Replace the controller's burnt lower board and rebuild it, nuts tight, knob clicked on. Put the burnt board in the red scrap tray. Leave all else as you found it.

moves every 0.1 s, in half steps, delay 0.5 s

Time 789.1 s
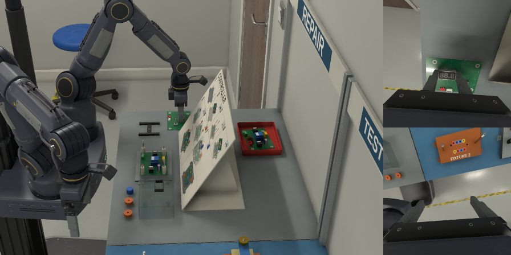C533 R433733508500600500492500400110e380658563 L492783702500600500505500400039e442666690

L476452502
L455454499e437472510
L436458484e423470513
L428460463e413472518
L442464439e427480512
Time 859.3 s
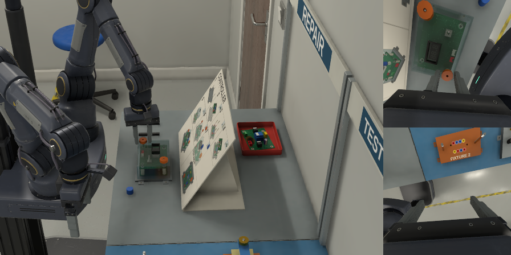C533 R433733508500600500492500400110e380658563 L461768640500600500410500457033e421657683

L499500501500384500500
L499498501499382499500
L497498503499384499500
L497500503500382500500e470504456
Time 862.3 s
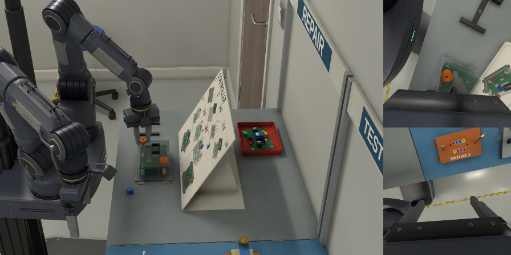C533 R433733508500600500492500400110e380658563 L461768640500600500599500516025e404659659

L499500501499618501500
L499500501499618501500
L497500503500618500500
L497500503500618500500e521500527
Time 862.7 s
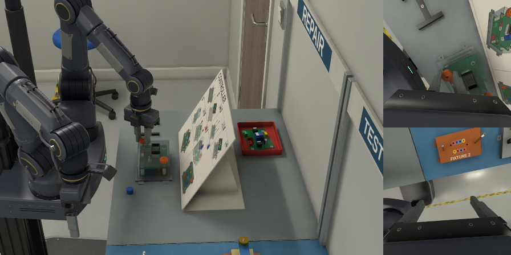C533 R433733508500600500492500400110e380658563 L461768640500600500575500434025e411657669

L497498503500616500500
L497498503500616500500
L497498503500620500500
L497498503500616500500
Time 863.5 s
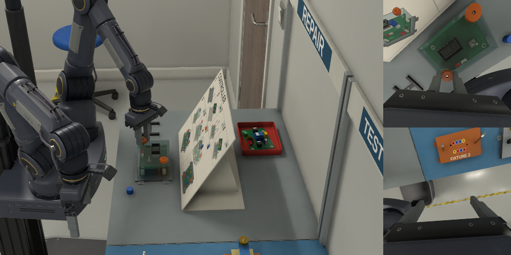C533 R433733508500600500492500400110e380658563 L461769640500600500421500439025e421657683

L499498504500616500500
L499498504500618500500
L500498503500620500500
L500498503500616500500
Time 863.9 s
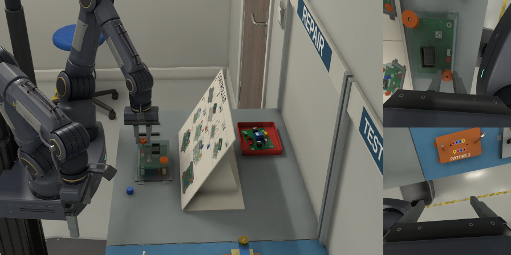C533 R433733508500600500492500400110e380658563 L461769640500600500405500533025e425658687

L500498503500620500500
L500498503500618500500
L500498503500616500500e512508514
L500498503499612499500
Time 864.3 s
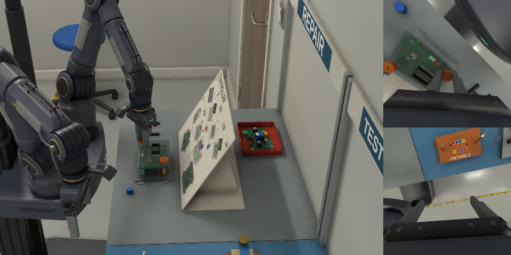C533 R433733508500600500492500400110e380658563 L461769640500600500454500589025e429660692

L500498503499588499500
L500498503499554499510
L499498501500526500508
hold
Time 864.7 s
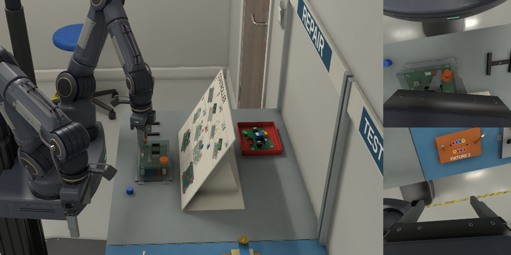C533 R433733508500600500492500400110e380658563 L461769640499600500539500592025e433662695

hold
hold
L499500501
hold
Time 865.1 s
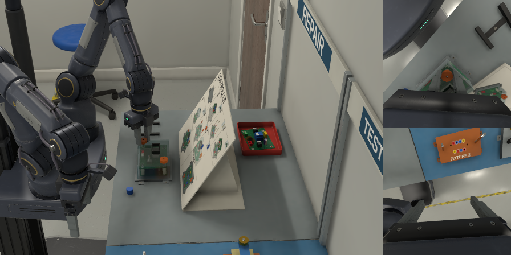C533 R433733508500600500492500400110e380658563 L461769640500600500576500565025e435663697

hold
hold
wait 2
L497500500
hold
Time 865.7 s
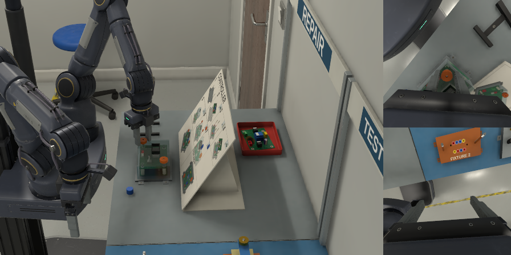C533 R433733508500600500492500400110e380658563 L461769640500600500576501565033e435663697

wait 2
L499498501500452500500
L499498501500404500500
L499498501500384500500
L497500503500384500500
L497500503500384500500
L499498501500382500500e479490478
L499498501500382500500
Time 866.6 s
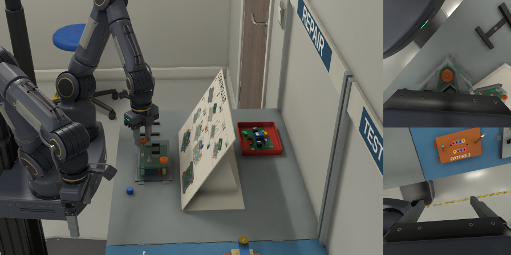C533 R433733508500600500492500400110e380658563 L461769640499600500549501587033e433662696

L499498501500380500500
L499500501500384500500
L499500501500382500500
L499500501501384501500
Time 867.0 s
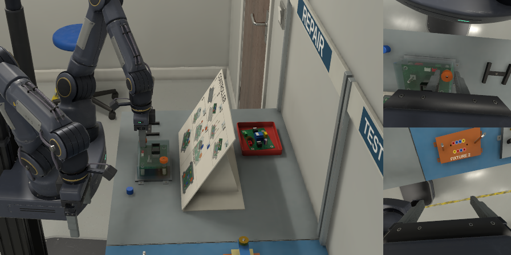C533 R433733508500600500492500400110e380658563 L461769640500600499475500597033e429660692

L499498501501380501500
L499498501500382500500e478494474
L497500503500380500500
L497500503500382500500
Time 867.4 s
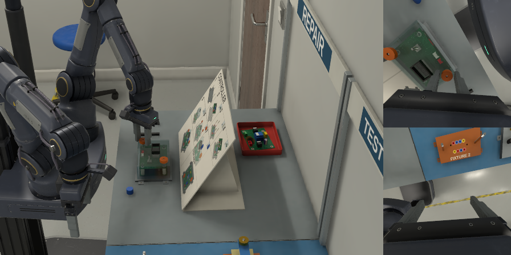C533 R433733508500600500492500400110e380658563 L461769640500600499406500533033e426658688

L499498501500382500500
L499498501500384500500
L499500501500382500500
L499500501500382500500e475498466
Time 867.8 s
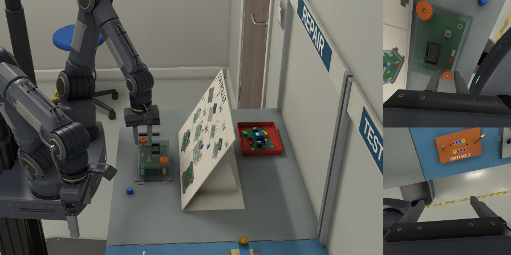C533 R433733508500600500492500400110e380658563 L461769640500600500409500458033e422657683

L499500501500382500500
L499498501500384500500
L499498501500380500500
L497500503500380500500
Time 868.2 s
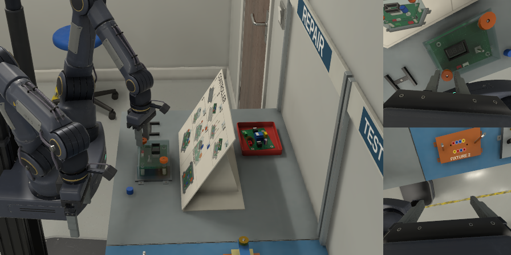C533 R433733508500600500492500400110e380658563 L461769640500600500475500403033e417656678

L497500503500382500500
L499500501500384500500e467510450
L499498501500384500500
L499498501500382500500
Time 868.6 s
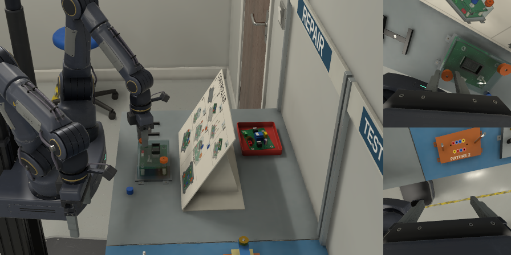C533 R433733508500600500492500400110e380658563 L461769640500600500559500419033e412657670

L499500501500384500500
L500500503500382500500
L500500503500388500500
L499500501500414500500
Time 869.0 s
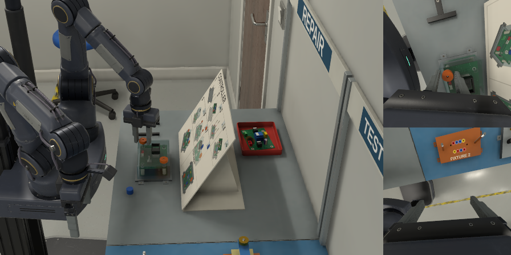C533 R433733508500600500492500400110e380658563 L461769640500600500600500495033e405659660

L499500501500448500481
L499500504500474500500
hold
hold
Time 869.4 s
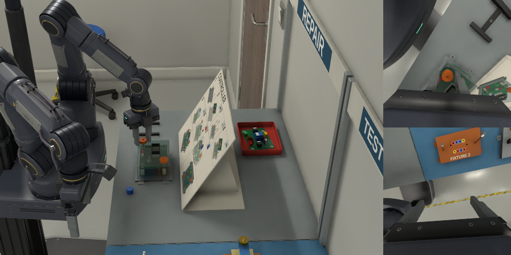C533 R433733508500600500492500400110e380658563 L461769640500600500568501574033e398663648

L499498501
hold
hold
hold
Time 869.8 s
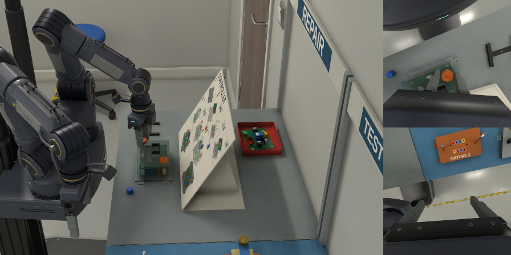C533 R433733508500600500492500400110e380658563 L461769640500600500539501592033e397665644

L499498501501548499500
L499498501501596499500
L499498501500616500500
L499498501499616501500
L497498500499614501500
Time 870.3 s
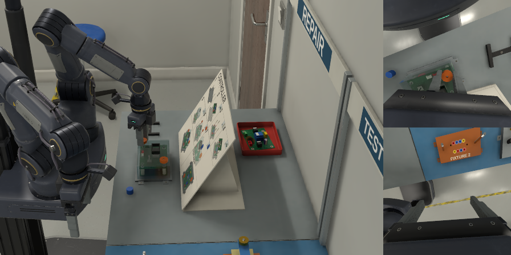C533 R433733508500600500492500400110e380658563 L461769640500600499539501592025e397665644

L497498500497616500500
L497498500497616500500
L497498500499614501500
L497498500500614500500
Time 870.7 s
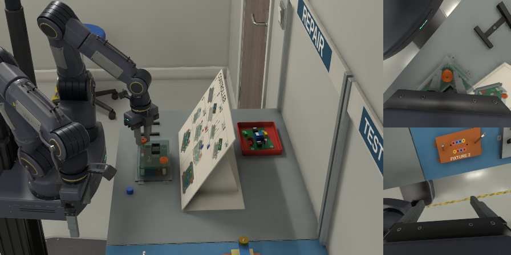C533 R433733508500600500492500400110e380658563 L461769640500600501592500539025e402660655

L497498500499616501500
L496498502499614501500
L496498502500616500500e524498533
L496498502500614500500
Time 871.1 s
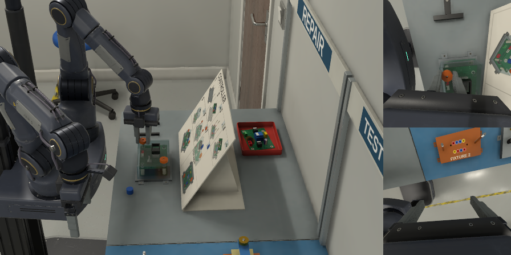C533 R433733508500600500492500400110e380658563 L461769640500600500594500466024e409657666

L496498502500614500500
L496498502500614500500
L496498502500614500500
L496498502500616500500
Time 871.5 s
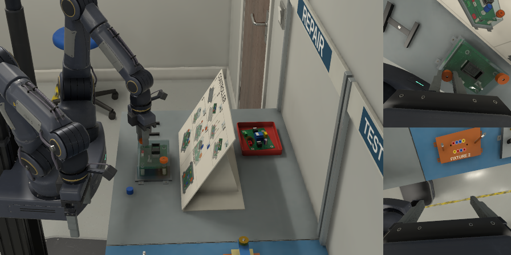C533 R433733508500600500492500400110e380658563 L461769640500600500536500407024e415656674

L496498502501616501500
L497498503501612501500e516504518
L497498503500616500500
L497498503500614500500
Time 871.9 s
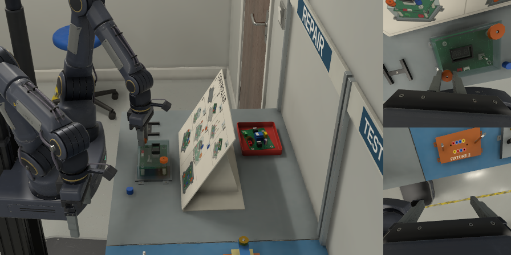C533 R433733508500600500492500400110e380658563 L461769640501600500454500411024e420657681

L497498503500616500500
L497498503500616500500
L497498503500612500500
L497498503500588500500
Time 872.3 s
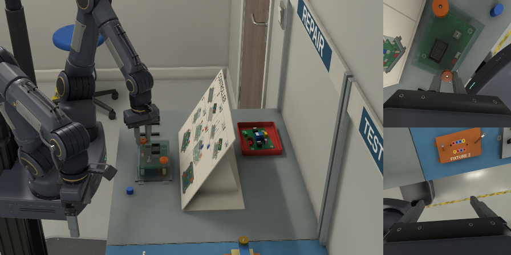C533 R433733508500600500492500400110e380658563 L461769640500600500401500488024e424658686

L497498503500568500500
L499498501500556500500
L499498501500554500500e502502504
L499498501500554500500
